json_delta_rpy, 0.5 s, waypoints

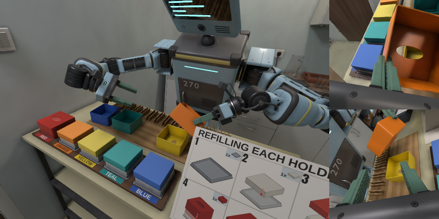R 498 -170 1074, -46 80 -37, 84 27 -46, 58. L 450 91 1025, 34 -77 -53, -90 -11 -43, 1. Base. Camera 941 194 1339, -79 -38 -49, -46 88 5

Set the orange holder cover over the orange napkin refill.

{"right": {"position": {"x": 0.1, "y": -0.2, "z": -0.1}}, "left": {"position": {"x": 9.6, "y": -69.4, "z": 30.8}, "rotation": {"roll": -22.6, "pitch": -27.0, "yaw": -2.1}, "grip": 0.00}, "base": {"forward": -0.1, "left": 0.0, "turn_left": 0.0}}
